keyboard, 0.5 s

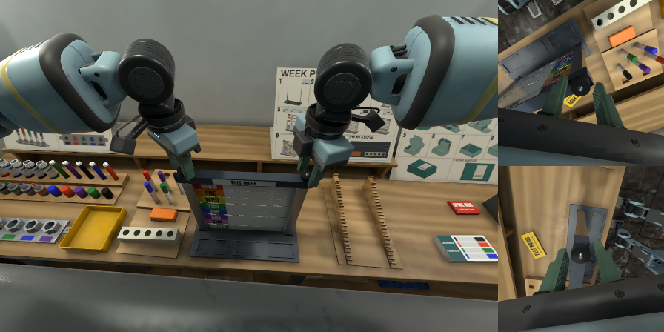R 126 337 280, -1 100 0, 31 0 -95, 36. L -145 335 295, -1 100 0, -73 -1 69, 36. Base. Head 4 48. Camera 627, 0 74 67, 100 0 0

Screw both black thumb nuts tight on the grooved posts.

R> r3 q59 L> r3 s1 q59
